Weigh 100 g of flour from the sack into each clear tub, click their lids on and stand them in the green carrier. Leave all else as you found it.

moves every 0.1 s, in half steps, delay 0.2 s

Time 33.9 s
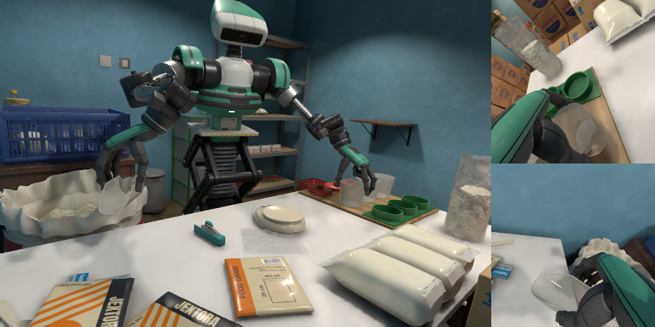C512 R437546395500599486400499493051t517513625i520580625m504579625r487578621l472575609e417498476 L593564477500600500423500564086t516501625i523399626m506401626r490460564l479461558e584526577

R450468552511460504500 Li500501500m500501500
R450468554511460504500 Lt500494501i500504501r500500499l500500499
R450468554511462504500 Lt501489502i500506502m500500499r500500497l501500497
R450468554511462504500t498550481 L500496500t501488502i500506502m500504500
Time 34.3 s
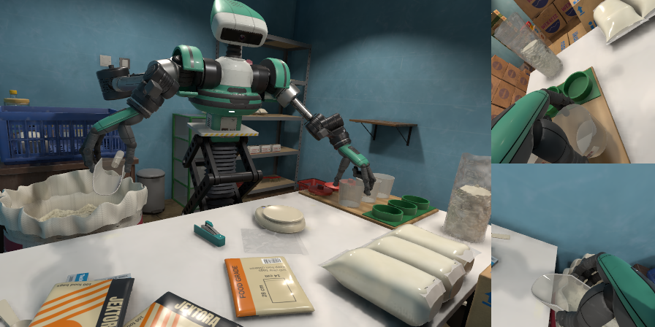C512 R425539408499600494407497462051t517513625i520580625m504579625r487578621l472575609e392492487 L593564477500600500423500564089t515507625i523398625m506408626r490460566l479461560e584526577

R450470554511462504500 L500484500t500492501r500500497l501499497
R450468552509460504500 L500468500i500506501m500504500r500500497l501500497
R451468549509462504500 L502438500r500500497l500500498
R455470547509466504500 L500412500m500504499r500500497l500500498
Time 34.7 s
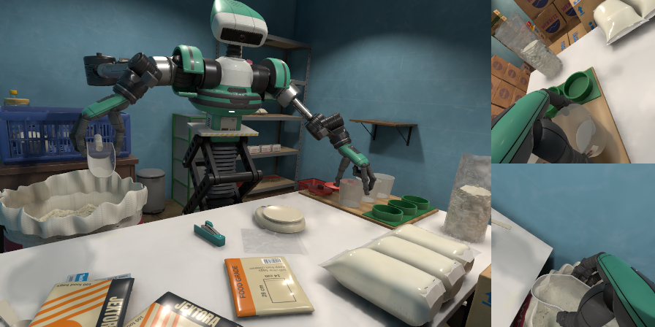C512 R416534418497600500419498441051t515513624i520579625m504579625r487578621l472576609e381484496 L593563477500600500423500564080t515500626i524401626m506409626r490460563l479461557e584526577

R465480536509474504500 L498398498t500493501m500505500r500500497l500500498e517468476
R476486523505484503500 L493400495502502500500
R490494510502492502500 L476420483502510500500i500502500r500499498l500499498
L454442467500518502500
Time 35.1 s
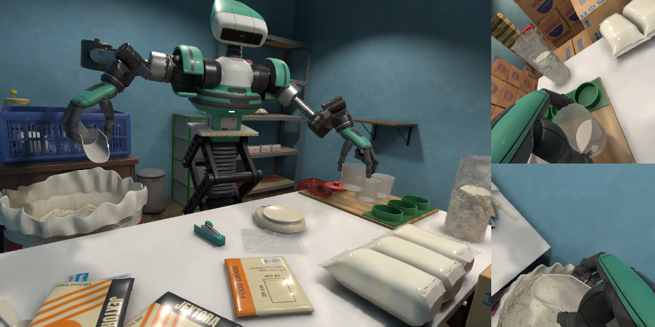C512 R407528427493600505436499423051t515513624i520579625m504579625r487578621l472576609e371472510 L592547477500600500423500564078t515499626i524404627m506409625r490460559l479461554e587521574

R500500500 L430470450500526500500
L413488437500532500500t500494500m500506499r499499499l500499499
L404498433500536500500
L403498431500538500500
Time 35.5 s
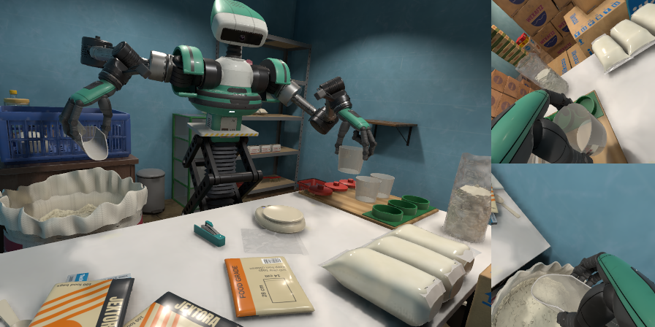C512 R406528428493600506439500421051t515513624i520579625m504579625r487578621l472576609e370470512 L584534471500600500431500572077t515498626i524404626m506409626r491459557l479460552e586517566

L403498431500538500500t500494500i499503500m500507499r500498499e459484443
Re498508500 L403498431498536500500e457480444
L404500433498536500500
L402500433498536500500t499492500m501508500
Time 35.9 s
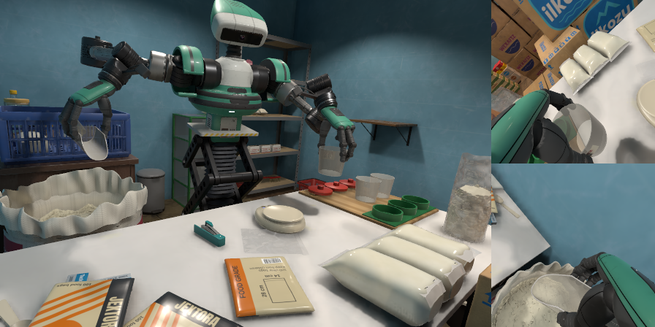C512 R406528428493600506438500421051t515513624i520579625m504579625r487578621l472576609e370470512 L565534456500600501452499588075t515497625i523406627m506409625r490458556l478459551e577515553

L401500431498536500500
L406502432498536500500
L418516442498532500500t500492500i501502499m500509499
L435534455498526500500e459478472
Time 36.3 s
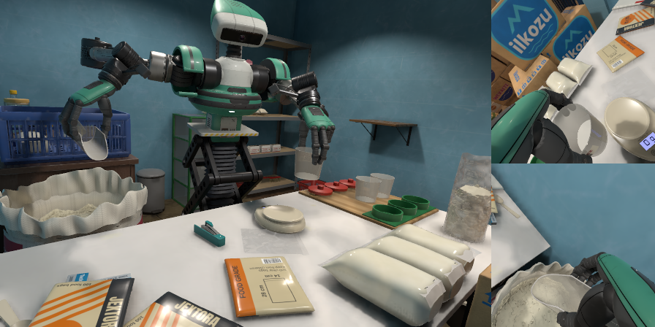C512 R406528428493600506438500421051t515513624i520579625m504579625r487578621l472576609e370471512 L545534442501600501476499597073t515497625i523407626m506410625r490457556l478459551e566511542

L461560472498516502500e487484486
L485576487t500491500i500504500m500510499e500496498
L500572498e501512506
L502550500e499514506
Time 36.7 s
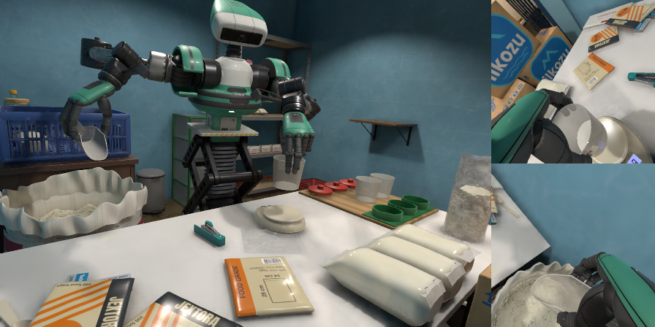C512 R405528428493600506438500421051t515513624i520579625m504579625r487578621l472576609e370471512 L531543431501600501495499600072t515497625i524409625m507410625r490457556l478459551e558506535

L502524502t500489500
L500508502
hold
hold
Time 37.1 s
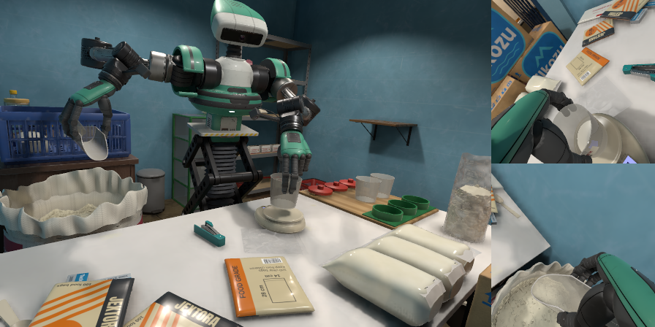C512 R406528428493600506438500421051t515513624i520579625m504579625r487578621l472576609e370471512 L531552431500600500495500600071t515497624i524410625m507411625r490457556l478459551e557507535

hold
Rt501550481i501471493m501485496l500496500
Re498512500
hold
Re498522498
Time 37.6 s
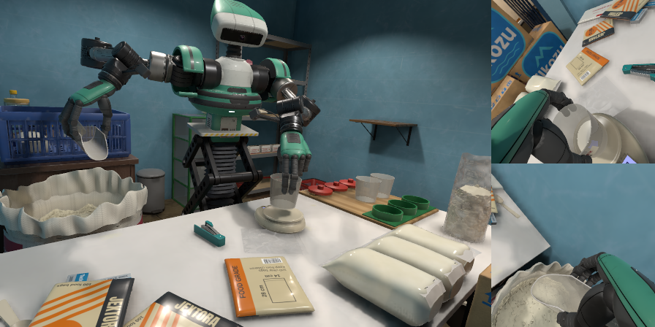C512 R405528428493600506438500421051t515513624i521579625m504579625r488578621l472576609e370471512 L531552431500600500495500600071t515497624i524410625m507411625r490457556l478459551e558508536

hold
Re498518498
hold
Re498514500
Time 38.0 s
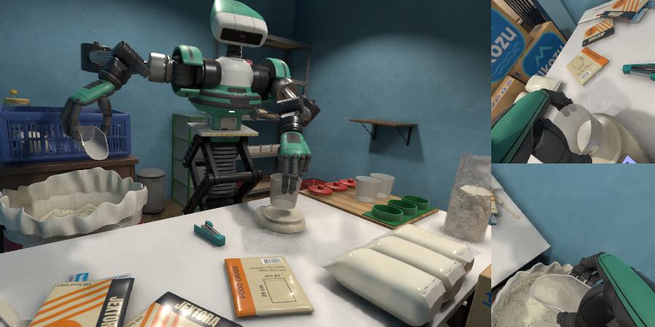C512 R406528428493600506438500421051t515512624i522579625m505579625r488578621l472576609e370475512 L531552431500600500495500600071t515497624i524410625m507411625r490457556l478459551e558508536

hold
Re500518500 Le500504500
hold
R500498500
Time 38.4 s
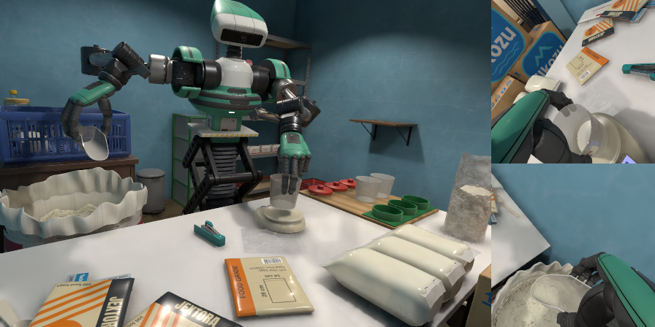C512 R406528428493600506438500421051t515512624i522579625m505579625r488578621l472576609e370478512 L531551431500600500494500600071t515497624i524410625m507411625r490457556l478459551e558508536

hold
L500500500
Rt502551481i498472493
hold
R497504503502500500500
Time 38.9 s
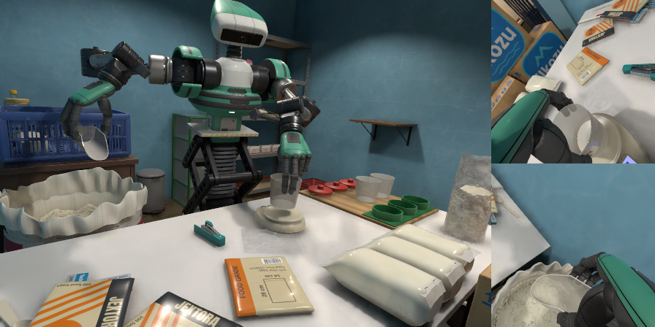C512 R406528428493600506438500421051t515512624i522579625m505579625r488578621l472576609e370479512 L531552431500600500494500600071t515497624i524410625m507411625r490457556l478459551e558508536

R491516508505502503500
R481534518508504507500
R470558531513506512500
R458580542518506517500e496508509 Le498500500
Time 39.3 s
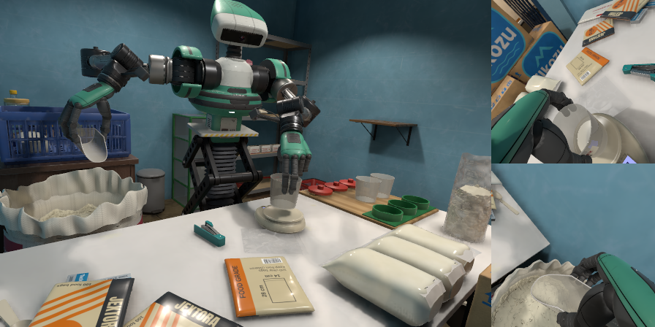C512 R404530429491599508438501422051t515513624i521579625m504579625r488578621l472576609e370479512 L531552431500600500495500600071t515497624i524410625m507411625r490457556l478459551e558508535

R450590545520508518500
R449592548520510518500 Lm499510499
R449596550521510520500
R451596547521508520500
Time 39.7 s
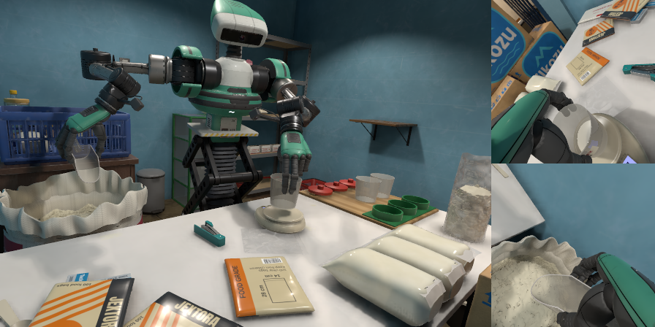C512 R395546438481596520434503425051t515513624i521579625m504579625r488578621l472576609e369480513 L531551431500600500494500600071t515497624i524410625m507411625r490457556l478459551e557508536

R451596547521508520500
R452594545518508519500
R459590537516508517500
R471586527513506512500
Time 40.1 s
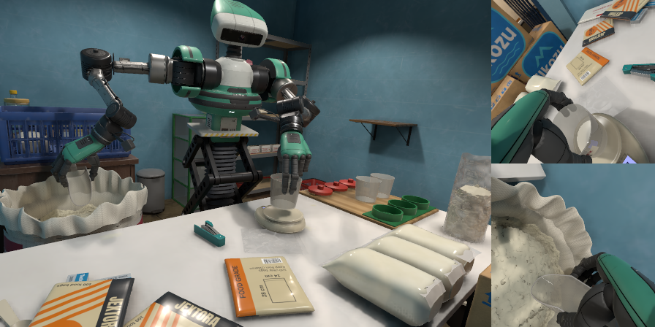C512 R383568450469587537428503431051t515513624i521579625m504579625r488578621l472576609e372481509 L531552431500600500494500600071t515497624i524410625m506411625r490457556l478459551e557508536

R488578511
R502572498500500500500t503551481m500485496l502496500
R509566492495500497500e530516461
R512556489491500494500
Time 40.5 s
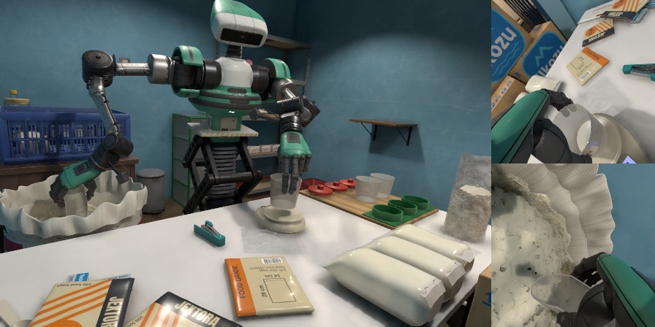C512 R379585453465583543426503433051t515513624i521579625m504579625r488578621l473576609e377485501 L531552431500600500495500600071t515497624i524410625m506411625r490457556l478459551e557508536

R516538480483500485500
R520526479475500479500
R521516475470500476500l500497500
R521512475468500474500
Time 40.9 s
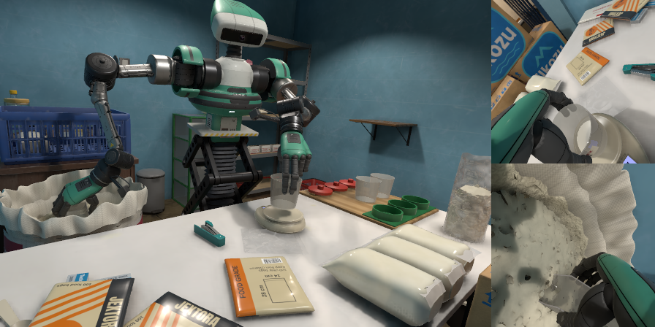C512 R382594450471589536426503433051t515513624i521579625m504579625r488578621l473576609e381487497 L531552431500600500494500600071t515497624i524410625m506411625r490457556l478459551e557508536

R523510475467500472500
R521508475467500472500
R521504475467498472500
R518498480467500472500
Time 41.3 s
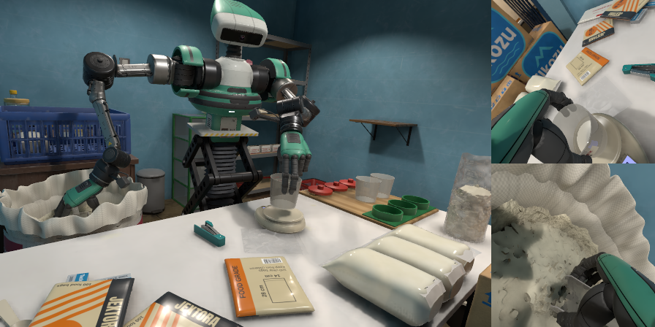C512 R387597444489598515426502432051t515513624i520579625m504579625r488578621l473576609e378486500 L531552431500600500495500600071t515497624i524410625m506411625r490457556l478459551e557508536

R512490487467500472500t506554478i500468491m501481495
R507480492468500474500
R500468498468500474500
R498458502470500474500
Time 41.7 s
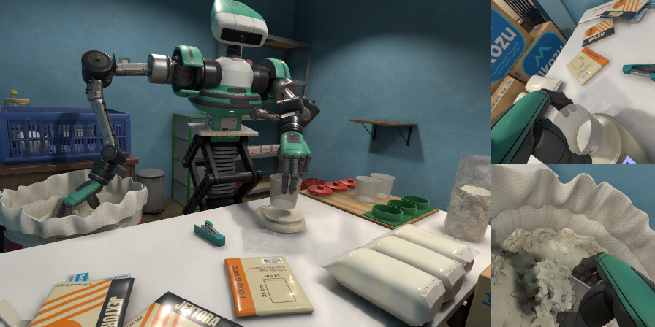C512 R391596439508599493427501432051t516513624i521579625m504578625r488578621l473576609e374484505 L531552431500600500495500600071t515497624i524410625m506411625r490457556l478459551e557508536

R497444505475500477500
R498434502480500484500
R500430500488500490500e478482560
R502436498
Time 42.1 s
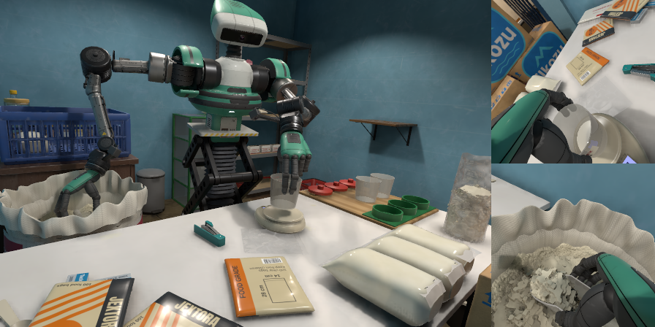C512 R392585439525593473427500432051t518513624i521579625m504578625r488577621l473575609e367478518 L531552431500600500495500600071t515497624i524410625m506411625r490457556l478459551e557508536

R503452495
R502472498
hold
hold
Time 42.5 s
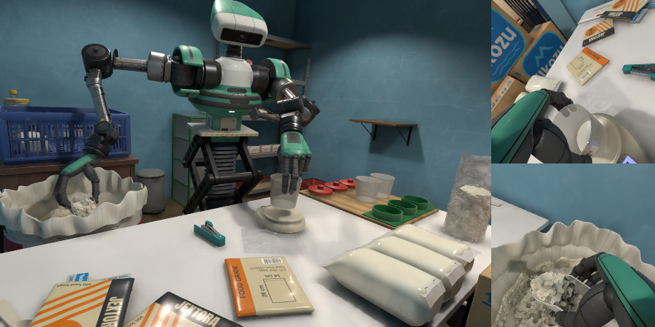C512 R392575438527592471427500431051t518513624i521579625m504578625r488577621l473575609e365476524 L531552431500600500494500600071t515497624i524410625m506411625r490457556l478459551e557508536

R500498500
hold
hold
Lt499489500i501501500
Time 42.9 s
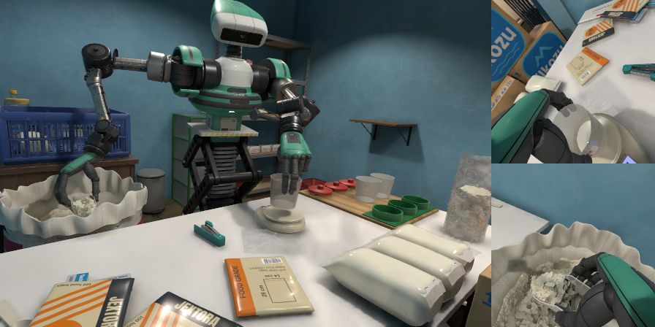C512 R392575438527592471427500431051t518513624i521579625m504578625r488577621l473575609e365476525 L531552431500600500495500600071t515497624i524410625m506411625r490457556l478459551e557508536

R490500510 L500500500
R467500538 L500504502
R464498542 L500510502
R502498502 L501516504
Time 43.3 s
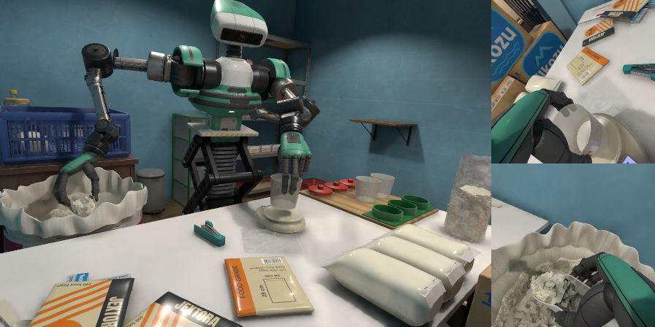C512 R391575439527592471427500432051t518513624i521579625m504578625r488577621l473575609e365475526 L531552431500600500494500600071t515497624i525410625m506411625r490457556l478459551e557508536

R535494462 L501520504
R533482462 L502520500
R511460485500502502500 L502512500t500493500m500506499
R502428502 L500502502t500499500i500501500m500501500
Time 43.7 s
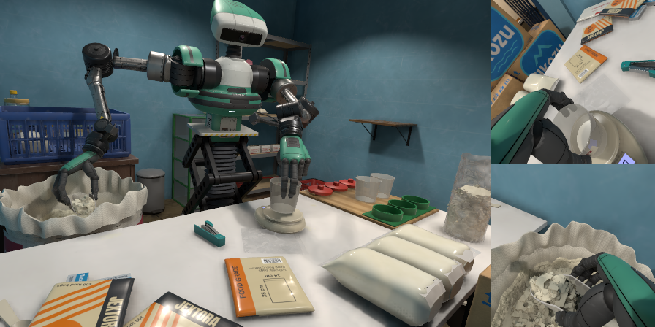C512 R392573438527592471427500431051t518513624i521579625m504578625r488577621l473575609e365475526 L531556432500600500494500600071t515496624i525410625m506411625r490457556l478459551e557510536

R505406505498502498500 Lt500501500i500499500m500499500
R513402503e494478548 Lt500501500i500498500m500499500
R529414502 Lt500502500i500497500m500498500
R551432499500496500500 Lt500502500i500497500m500498500
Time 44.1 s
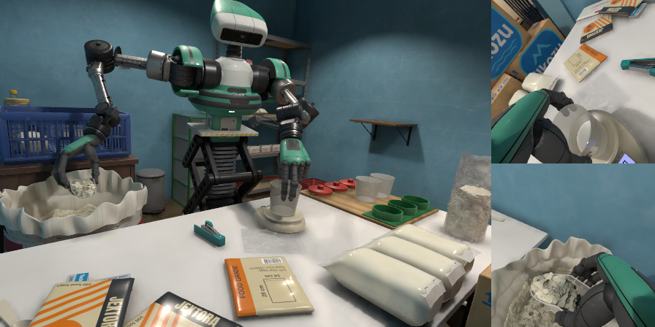C512 R393557438527592470426499433051t518513624i521579625m504578625r488577621l473575609e364470534 L531556432500600500495500600074t515499624i525409625m506409625r490457556l478459551e557510536

R571454499500492500500 L500496500t500504500i500496500m500496500
R591470497500490498500 L500484500t500508500i500491500m500491500r500502503l500500503
R604482498500488498500 L502464502t500511499i499491500m500487500r500502506l500501503
R610488499500486498500 L503442503i499492499r500502506l501502506
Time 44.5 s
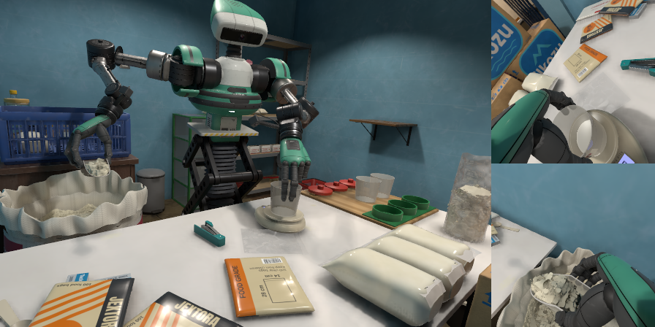C512 R404547438527592471428499430051t518513624i521579625m504578625r488577621l473575609e364469535 L531556432500600500495500600082t515502624i525405626m506406625r490457556l478459551e557510537

R612488498498486498500 L517432511500504500500t501504499i499496499r500500502
R612490498500486498500 L545444529500512500500r500500502l500500503e558490520
R610490497500484498500 L572464550502520500500r500500502l500500502
R609490495500480498500 L592476564502524500500
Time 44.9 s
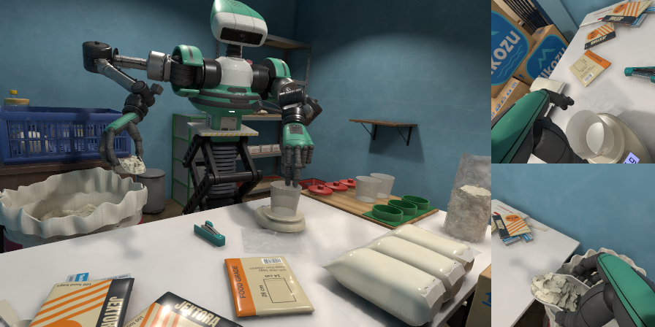C512 R429544438532591473436499423051t518513624i521579625m504578625r488577621l473575609e366474521 L535543434500600500498500600096t515512623i524395624m506394625r490459562l479461557e563507538

R607486491498478498500 L597478569500526502500r500500502
R600488489500474500500 L599482571500526502500r500500502l500500501
R596488488500470500500 L597480569502526502500
R593490484500466498500 L597480569502528500500
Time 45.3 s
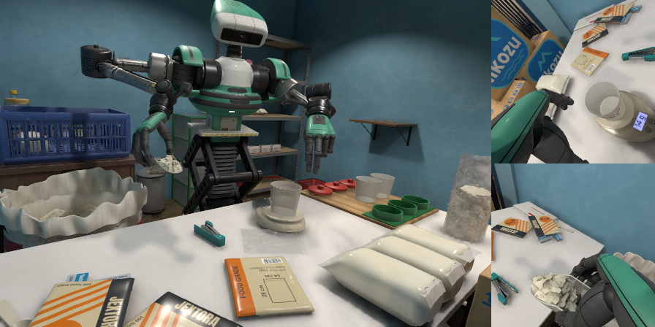C512 R449542437535591477446500416051t518513624i521579625m504578625r488577621l473575609e371477510 L551539446500600499513501599096t515512623i524395624m506394625r490459565l478461559e576508547

R592490480500464498500 L597480569502528500500
R590490479498462498500 L594484568500526502500e548486563
R590490479498462498500 L584484560500522502500
R588490479500462498500 L563488544500516502500
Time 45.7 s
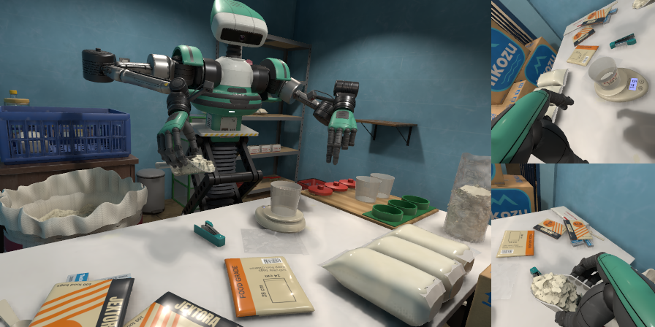C512 R468540434540591487468500405051t518513624i521579625m504578625r488577621l473575609e378481499 L570535460501600500531500595096t515512623i524395624m506394625r490459566l478461560e588508561

R588490479500462498500e546506455 L538494527502510502500
R587490477500460498500 L517498511
R589490477498460498500
R590490479498462500500
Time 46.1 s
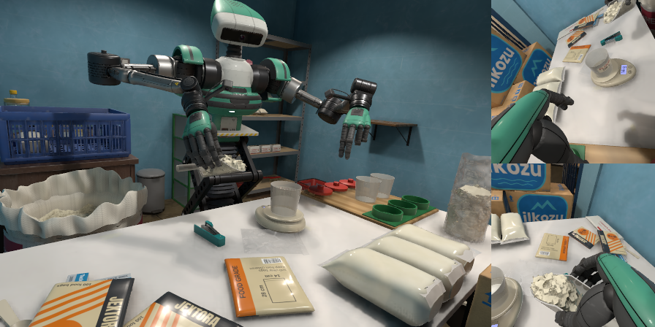C512 R489538430543590500499500400051t518513624i521579625m504578625r488577621l473575609e389484488 L582533469500600500541500591096t515512623i524395624m506394625r490459566l478461560e594506570

R586494480498464502500
R578504483498470509500
R567514488496478511500
R550514493496486511500
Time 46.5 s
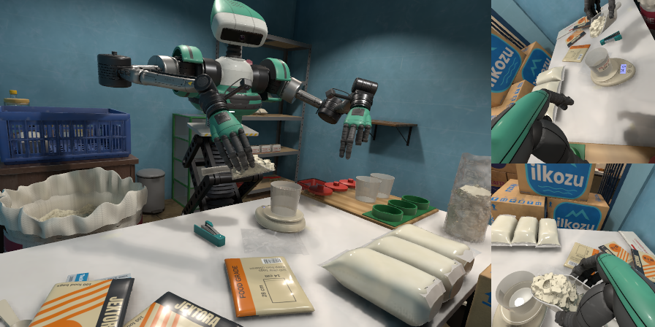C512 R506538426539591510525500403051t518513624i521579625m504578625r488577621l473575609e403486479 L582533469500600500541500591096t515512623i524395624m506394625r490459566l478461560e594506570

R530510496496492509500
R512504499
R502502502498500502500
hold
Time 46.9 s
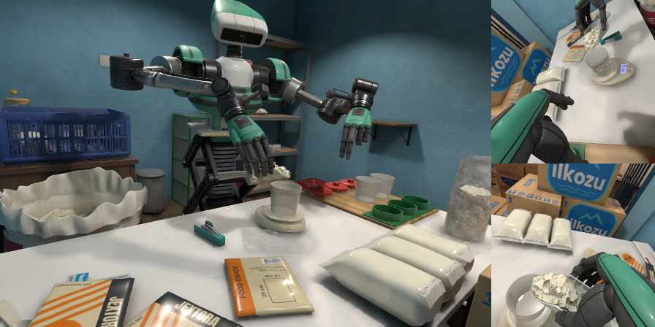C512 R514540425533594510532499405051t518513624i521579625m504578625r488577621l473575609e410487476 L582533468500600500541500591096t515512623i524395624m506394625r490459566l478461560e594506570

hold
hold
R498498500
R500498500500500502500
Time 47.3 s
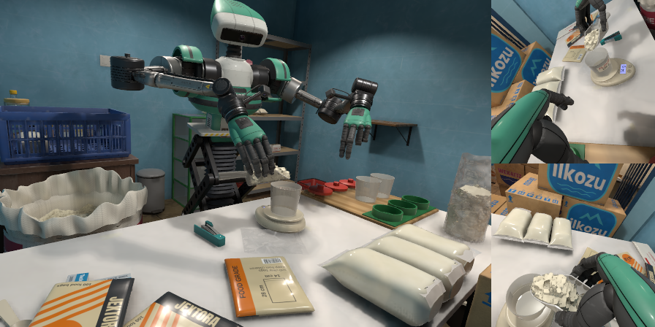C512 R514541426532594510532499405051t518513624i521579625m504578625r488577621l473575609e411487476 L582533468500600500541500591096t515512623i524395624m506394625r490459566l478461560e594506570

R502496502499500506500
R505492503495500515500e521486491
R509488506491500526500e534480487
R512484508491500533500e546478484
R514486509490500537500
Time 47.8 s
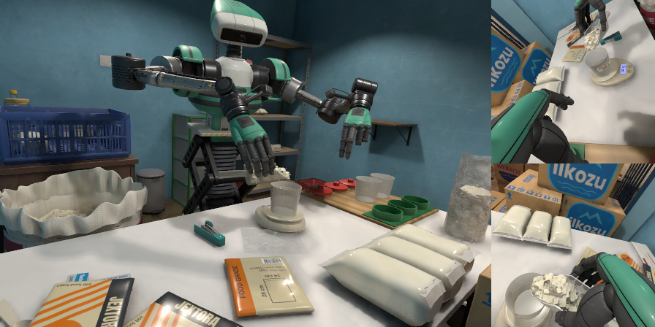C512 R514540426525596508532500405051t518513624i521579625m504578625r488577621l473575609e414484474 L582533468500600500541500591096t515512623i524395624m506394625r490459566l478461560e594506570

R514484507488500537500
R514486509488500539500
R514486509490500537500
R516484509490500537500
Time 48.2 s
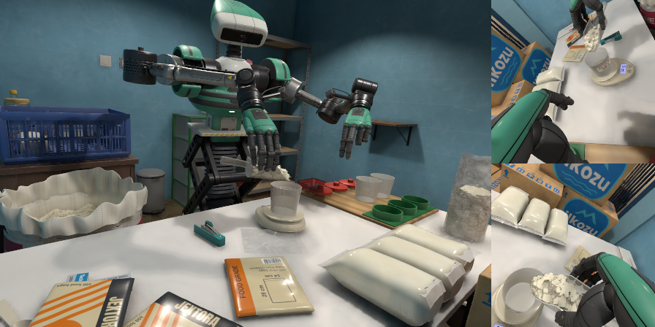C512 R515537427500600500532500405051t518513624i521579625m504578625r488577621l473575609e426481472 L582533468500600500541500591096t515512623i524395624m506394625r490459566l478461560e594506570

R516488509490500539500
R516488509488500539500e574478501
R516490507488500537500e575480504
R518490506488500537500e573484509
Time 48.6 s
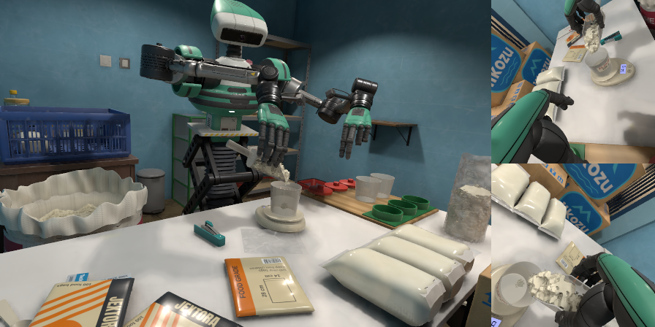C512 R517535428477597493532501405051t518513624i521579625m504578625r488577621l473575609e436478471 L582533468500600500541500591096t515512623i524395624m506394625r490459566l478461560e594506570

R518492506490500537500
R518494506489500535500
R515494505490500531500
R509496504492500522500
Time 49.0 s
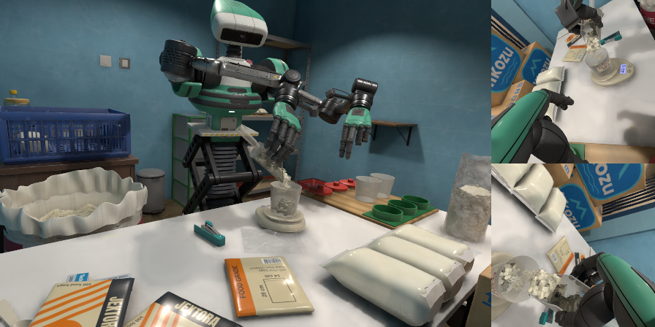C512 R520533429452587486531501405051t518513624i521579625m504578625r488577621l473575609e451475473 L582533469500600500541500591096t515512623i524395624m506394625r490459566l478461560e594506570

R505496503496500511500
hold
hold
hold
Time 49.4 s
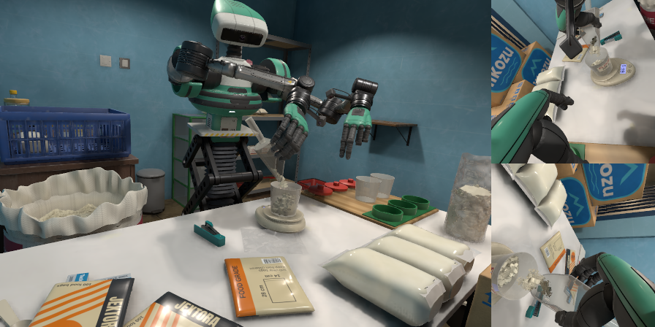C512 R522531430439577481531501405051t518513624i521579625m504578625r488577621l473575609e461475475 L582533469500600500541500591096t515512623i524395624m506394625r490459566l478461560e594506570

hold
hold
hold
R486494501501502496500
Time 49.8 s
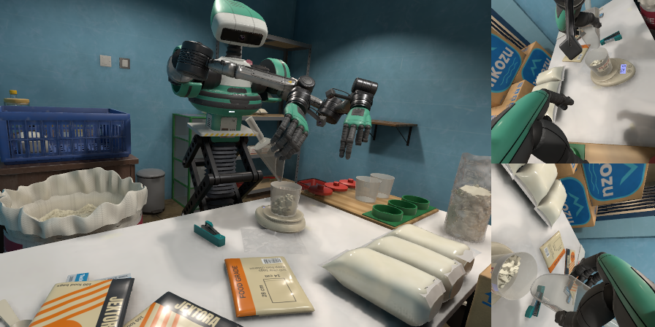C512 R522531430439577481531501405051t518513624i521579625m504578625r488577621l473575609e461475475 L582533469500600500541500591096t515512623i524395624m506394625r490459566l478461560e594506570

R471488500504504489500
R447478499506508480500
R424472500506510472500e396480481
R404474500506516472500
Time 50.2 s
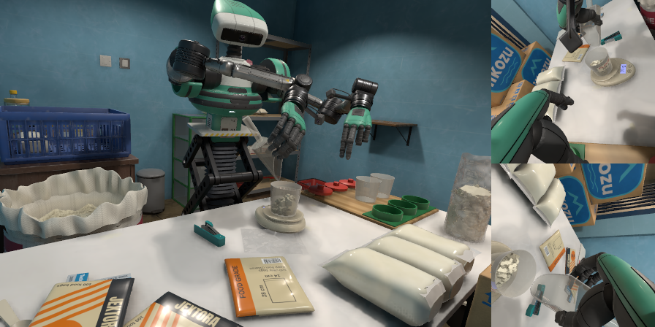C512 R518530430442580483529501404051t518513624i521579625m504578625r488577621l473575609e453474473 L582533469500600500541500591096t515512623i524395624m506394625r490459566l478461560e594506570

R396482500506520478500
R388494502503524487500
R384502500503526495500
R380508501502526500500e409504515
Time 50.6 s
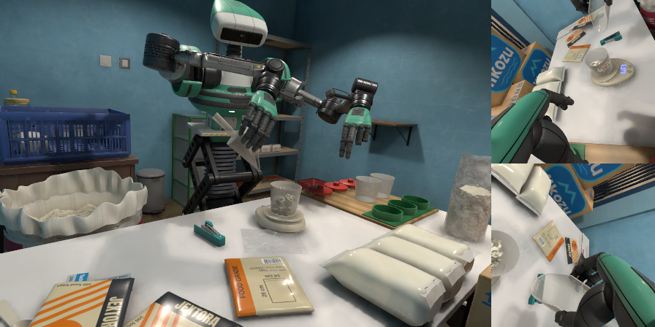C512 R499526430456589492518501402051t518513624i521579625m504578625r488577621l473575609e429472472 L581533469500600500541500591096t515512623i524395624m506394625r490459566l478461560e594506570

R380510501500528500500e416504520
R380510501500528500500e416508526
R380508501500528500500e415506535
R378510502500528500500e422508537
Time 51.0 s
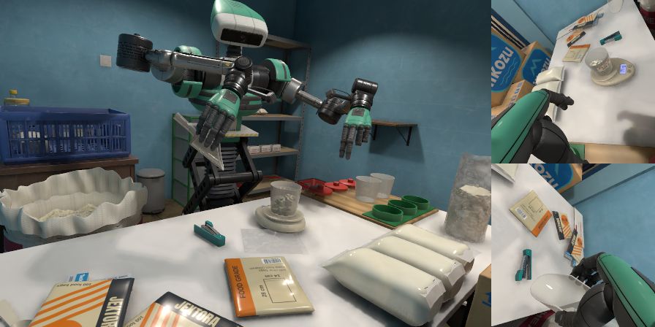C512 R478528430457590500502501400051t518513624i521579625m504578625r488577621l473575609e415473474 L582533469500600500541500591096t515512623i524395624m506394625r490459566l478461560e594507570

R378510502500528500500e421508543
R380514501502526500500e430512544
R381508499500526500500e431508550
R380512501500526500500
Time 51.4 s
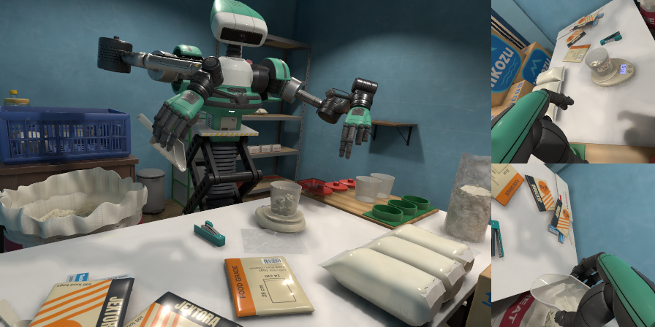C512 R450530431459591509480501402051t518513624i521579625m504578625r488577621l473575609e394475484 L581533469500600500541500591096t515512623i524395624m506394625r490459566l478461560e594506570

R378506502500528500500
R378508504500528500500
R378510504500528500500
R380510501500528500500
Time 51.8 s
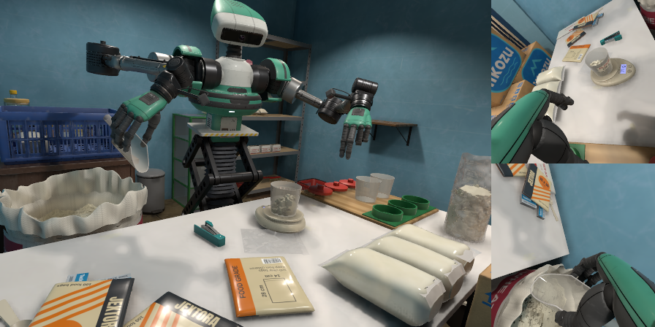C512 R425532431462591517462501408051t518513624i521579625m504578625r488577621l473575609e381478495 L582533469500600500541500591096t515512623i524395624m506394625r490459566l478461560e594506570

R380510501500526500500t502555478r500494499l500497500
R386518504500524502500
R393528507501524504500
R408546511503522505500
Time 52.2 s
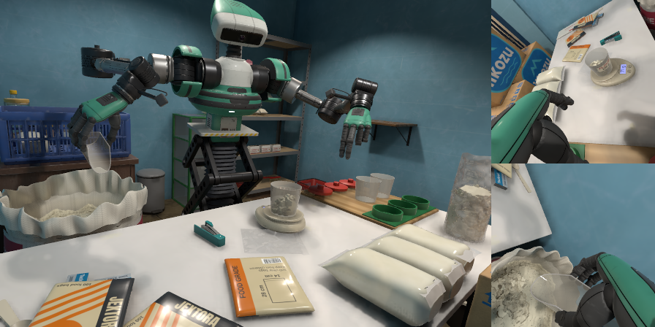C512 R401535431467591524445502417051t518513625i521579625m504578625r488577621l473575609e374479506 L582533468500600500541500591096t515512623i524395624m506394625r490459566l478461560e594506570

R422564517505518505500
R437584520508514507500
R448598523508512509500
R454604526508510510500
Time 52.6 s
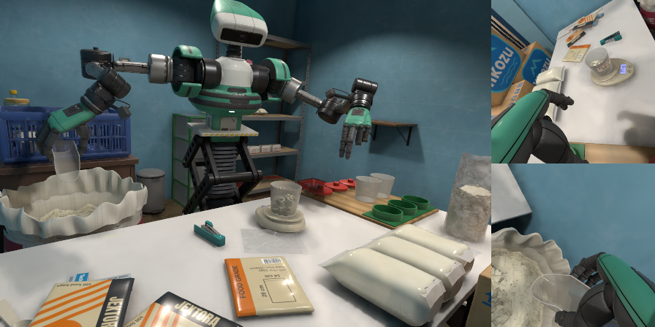C512 R383545434468589531433502426051t518513625i521579625m504578625r488577621l473575609e372480509 L582533469500600500541500591096t515512623i524395624m506394625r490459566l478461560e594506570

R456606526508510510500
R460604523508510509500
R467600519506508507500
R484588510503504503500e532516456
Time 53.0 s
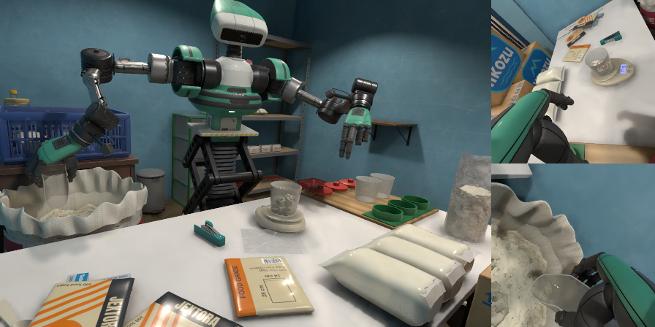C512 R374564439465585539428502430051t518513625i521579625m504578625r488577621l473575609e374481505 L582533469500600500541500591096t515512623i524395624m506394625r490459566l478461560e594506570

R498578500500502500500
R508566490495500497500
R510564492495500495500
R515548484487500488500
